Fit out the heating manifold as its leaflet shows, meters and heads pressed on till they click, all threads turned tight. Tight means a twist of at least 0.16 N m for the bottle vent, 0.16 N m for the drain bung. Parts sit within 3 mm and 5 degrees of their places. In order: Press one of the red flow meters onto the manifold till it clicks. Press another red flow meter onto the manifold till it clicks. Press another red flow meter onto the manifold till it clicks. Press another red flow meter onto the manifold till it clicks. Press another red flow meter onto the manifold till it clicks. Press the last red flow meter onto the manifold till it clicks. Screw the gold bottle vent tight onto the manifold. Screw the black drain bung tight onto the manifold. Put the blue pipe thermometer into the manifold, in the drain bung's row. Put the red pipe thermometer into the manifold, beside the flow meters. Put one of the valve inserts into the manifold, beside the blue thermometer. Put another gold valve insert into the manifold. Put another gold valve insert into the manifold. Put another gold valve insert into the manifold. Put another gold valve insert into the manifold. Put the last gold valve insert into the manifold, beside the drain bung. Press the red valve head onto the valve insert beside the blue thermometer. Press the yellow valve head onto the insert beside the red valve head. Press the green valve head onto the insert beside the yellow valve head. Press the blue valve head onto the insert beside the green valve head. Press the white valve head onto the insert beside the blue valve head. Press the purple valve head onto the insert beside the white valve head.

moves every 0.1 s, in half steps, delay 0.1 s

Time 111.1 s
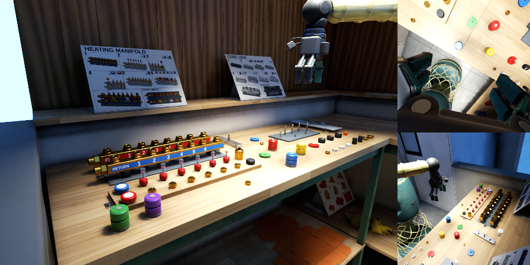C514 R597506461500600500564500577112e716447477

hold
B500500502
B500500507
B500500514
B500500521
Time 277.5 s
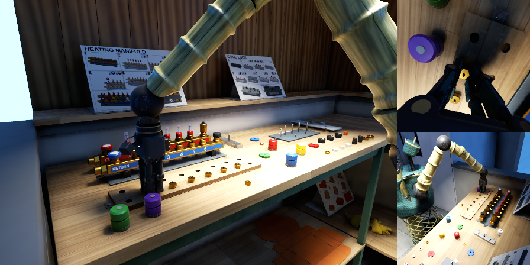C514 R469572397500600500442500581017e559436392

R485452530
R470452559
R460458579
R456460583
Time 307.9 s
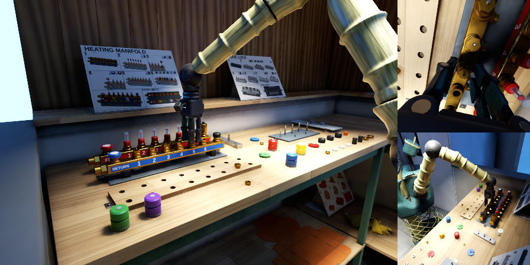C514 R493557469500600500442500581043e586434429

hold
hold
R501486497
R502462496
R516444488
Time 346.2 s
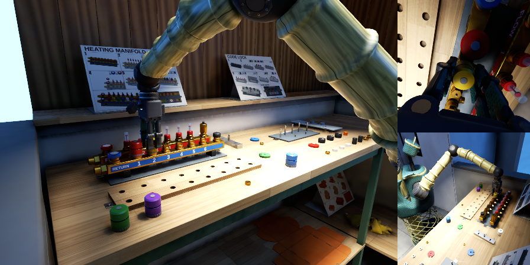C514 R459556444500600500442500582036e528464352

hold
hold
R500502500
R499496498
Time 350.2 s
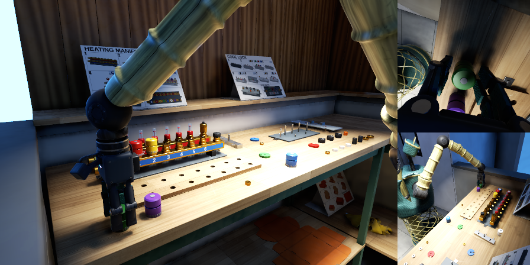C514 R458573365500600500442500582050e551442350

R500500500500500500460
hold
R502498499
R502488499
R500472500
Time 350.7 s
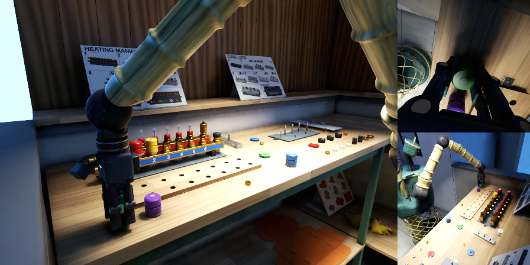C514 R458573365500600500442500582037e551442350

R501444506
R503420517e535472505
R507412540e538470517
R510418561e535470533
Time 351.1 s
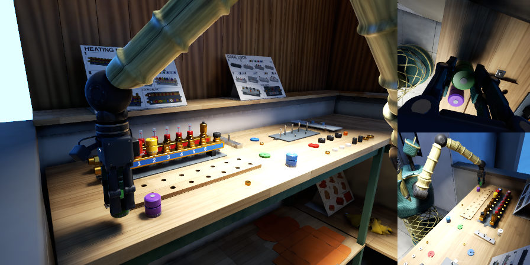C514 R458562367500600500442499582037e556437350

R512430581e529474546
R514442591e525480550
R515452598e520484553
R517460601e516486555
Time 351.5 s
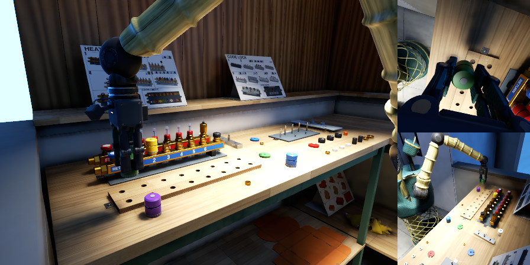C514 R460546383500600500442500582037e563432360

R519466605e514488556
R519468605e514492556
R516472604e512496556
R517476606e508498558
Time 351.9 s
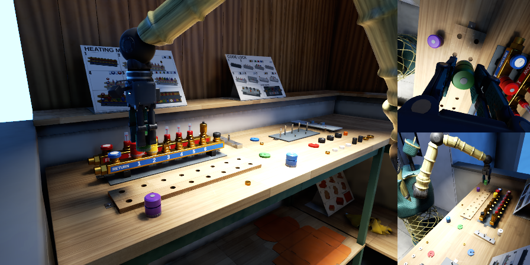C514 R464539406500600500442500582037e567429373

R518482607e507500560
R518486607e506504561
R518494607e501508562
R517506606e499512561
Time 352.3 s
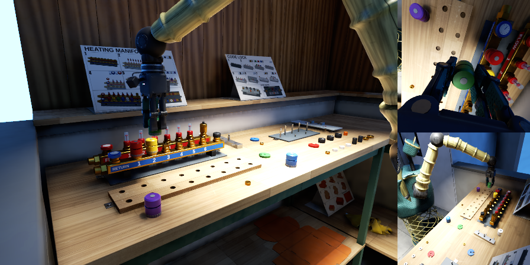C514 R468534429500600500442500582037e569429386

R515530593e489518557
R514554575e484522551
R508558546e481518534
R504550519e482514517
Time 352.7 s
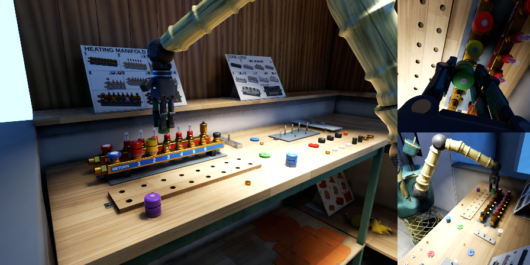C514 R471540450500600500442500582037e567432399

R501528502e487508505
R500508496e496502500
hold
hold
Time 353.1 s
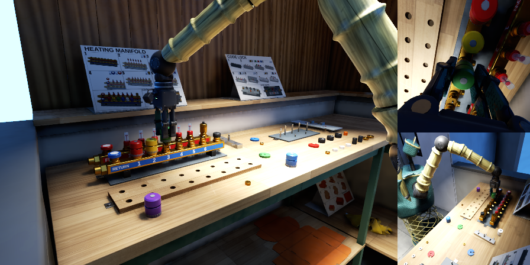C514 R471548453500600500442500582037e565434402

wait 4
R499498498
hold
hold
hold
R499504498
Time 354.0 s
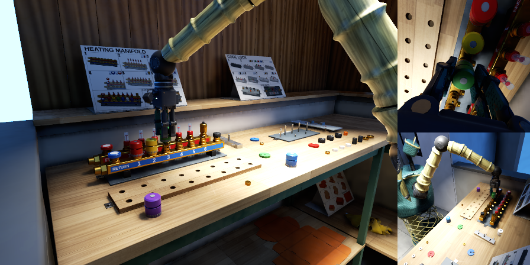C514 R471547452500600500442500582037e565434402

R499510498
R499514498
R500516500
R500518500
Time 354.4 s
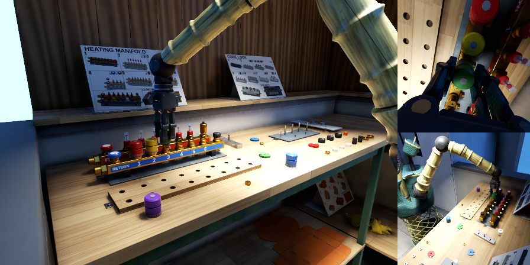C514 R471550452500600500442500582037e564435402

R502518499
R502518499
R500518500
R499520498
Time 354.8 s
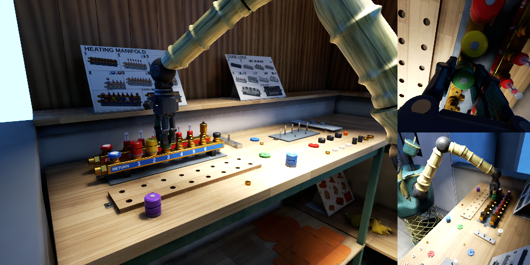C514 R471554452500600500442499582037e562436403

R499524498
R499524498
R500526500
R500520500
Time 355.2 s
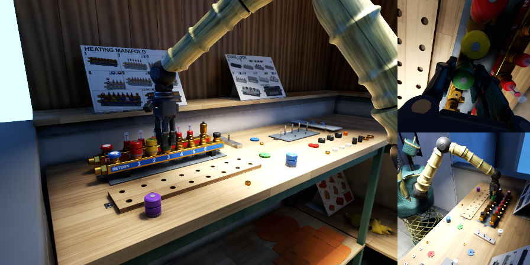C514 R471556452500600501442499582037e561437403

hold
R499514498499500498500
R499506498
R499498498
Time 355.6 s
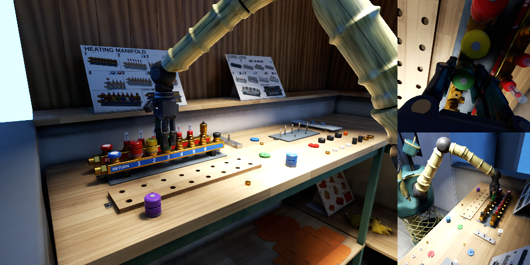C514 R471556452500600500442500582037e562437404

R499494498
R499492498
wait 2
R499496498
R499500498500500500519
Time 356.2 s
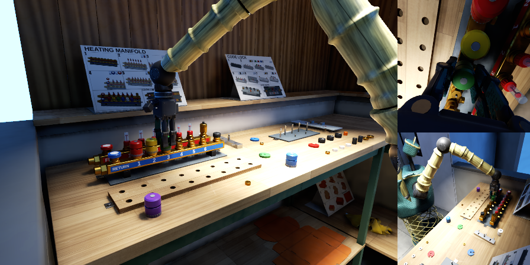C514 R471556452500600500442500582037e562437403

R499502498
hold
R502500499
R502494499
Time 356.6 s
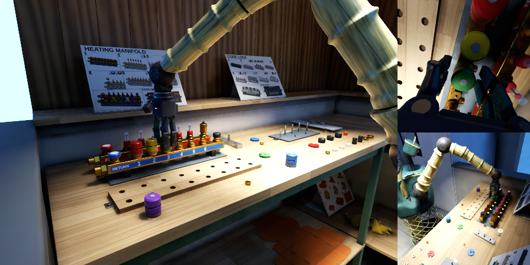C514 R470556452501600500442500582056e561437404

R502468499
R506438499e525480483
R516410500e541470479
R530400499e553466480
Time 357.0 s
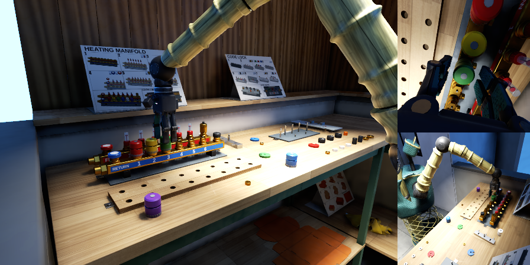C514 R471549452500600500442500582056e564435402

R551408500e568460481
R575426502e578458482
R594450503e584458486
R605474501500500500503e587464486
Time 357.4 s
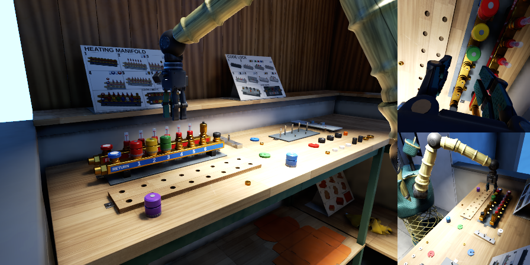C514 R482530453500600500442500582056e579426398

R610494503e586470489
R610508503499498498506e567474472
R610518503e537478441
R609524501e513484419
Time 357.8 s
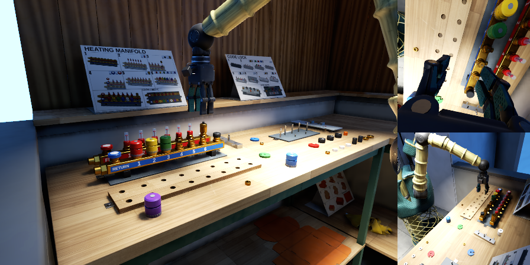C514 R505528454499600500442500581063e597419395

R608528502501500497503e498490413
R609532504501500497505e489496418
R607536505e481502423
R606536503e473506430
